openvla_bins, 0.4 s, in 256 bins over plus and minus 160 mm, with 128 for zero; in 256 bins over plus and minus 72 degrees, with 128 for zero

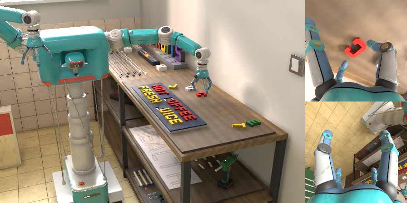R -583 -207 1802, 1 92 40, 94 -15 31, 126, tips 0 -73 123, 72 0 123, 0 72 123, -72 0 123. L 292 -78 2132, 1 92 39, -98 9 -19, 69, tips 0 41 124, 96 0 108, 0 -41 123, -97 0 108. Base. Camera 844, -2 -92 -40

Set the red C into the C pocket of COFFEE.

128 128 128 128 128 128 255 128 128 128 128 128 128 128 128 128 128 128 128 130 129 131 128 128 128 139 128 128 128 128 128 128 128 128 128 128 128 128 128 128 128
